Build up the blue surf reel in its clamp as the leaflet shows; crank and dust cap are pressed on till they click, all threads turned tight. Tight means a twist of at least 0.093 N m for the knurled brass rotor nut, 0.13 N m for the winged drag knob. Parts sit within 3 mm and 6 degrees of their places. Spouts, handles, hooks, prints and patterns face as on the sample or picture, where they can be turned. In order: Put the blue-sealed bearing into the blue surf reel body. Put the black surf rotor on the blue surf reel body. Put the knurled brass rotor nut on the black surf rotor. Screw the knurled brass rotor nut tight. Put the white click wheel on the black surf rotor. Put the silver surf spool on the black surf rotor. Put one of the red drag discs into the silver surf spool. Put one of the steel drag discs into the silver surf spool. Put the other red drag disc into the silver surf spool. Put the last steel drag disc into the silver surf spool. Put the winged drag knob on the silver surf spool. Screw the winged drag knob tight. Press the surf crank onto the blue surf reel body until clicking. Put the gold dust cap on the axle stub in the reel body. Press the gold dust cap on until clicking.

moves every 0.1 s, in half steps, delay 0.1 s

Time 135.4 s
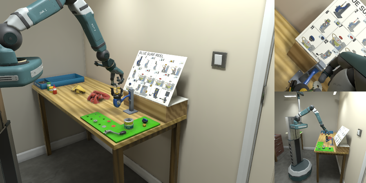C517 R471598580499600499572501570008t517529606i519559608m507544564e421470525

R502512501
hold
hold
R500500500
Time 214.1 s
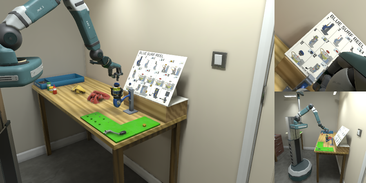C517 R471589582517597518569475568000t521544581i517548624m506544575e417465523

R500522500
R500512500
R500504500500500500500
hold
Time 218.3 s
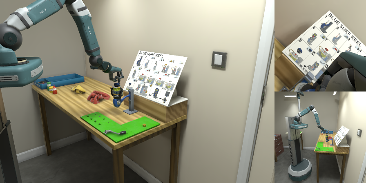C517 R473593580521596520569471566000t521544581i517550625m506544575e421469525

R489500477i500498500
R480500486
R473500495500498500500
R471502508500494500500
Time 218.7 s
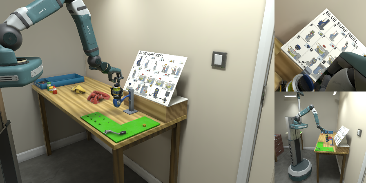C517 R472593575521596520570471565000t521544581i517551625m506544575e421468523

R474500520500494500500
R481500529500494500500i500498499
R490500533500494500500i500497499
R502500532500496500500i500498499
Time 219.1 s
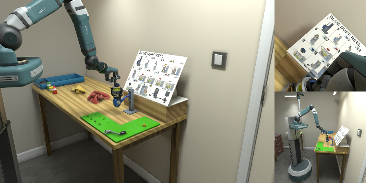C517 R467593578521596521568471568000t521544581i517547624m506544575e419468525

R513502522i500498499
R523500512500502500500i500501500
R527500500500504500500
R528500489500506500500
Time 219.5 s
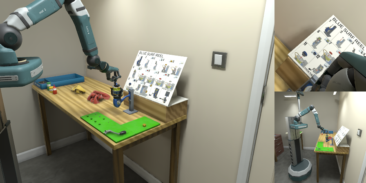C517 R469593583520596521567471569000t521544581i518542622m506544575e419469526

R523500478500506500500i499503501
R517500471500506500500
R509502469i499502501
R497502471500504500500
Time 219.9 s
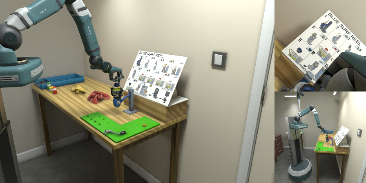C517 R473593580521596520570471566000t521544581i517547624m506544575e421470525

R483500480500500500500i500499500
R476500490i500497499
R473502500500496500500
R472502511500494500500i501496498
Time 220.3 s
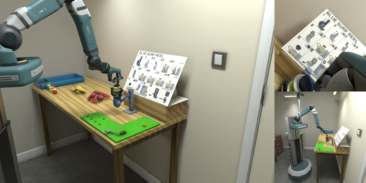C517 R471593575521596520570471565000t521544581i517549625m506544575e421468523

R478500522500494500500i501495498
R486500529500494500500i501495498
R496500529500496500500
R507500526i500497499
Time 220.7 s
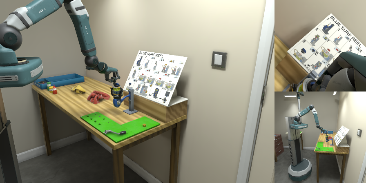C517 R467593579521596521567471568000t521544581i518543622m506544575e419468525

R519502516
R525500508500502500500
R517500502
hold
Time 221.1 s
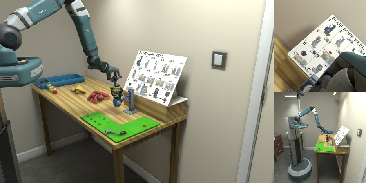C517 R469594583520596521567471568000t521544581i519539621m506544575e419470526

hold
Ri500501500
Ri500502500
Ri499503501
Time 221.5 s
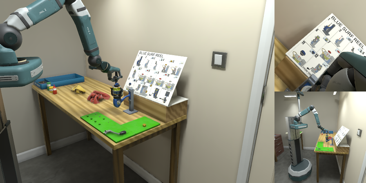C517 R470594583521596521567471568000t521544581i519540622m506544575e419470526

R504500497i499504502
R509500496500502500500
R514500494
R516500490500504500500
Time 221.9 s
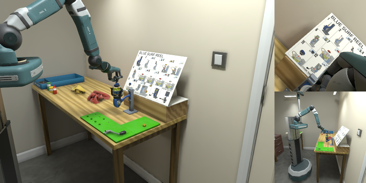C517 R471594582521596520568471567000t521544581i518542622m506544575e420470526

R513500488
hold
hold
hold
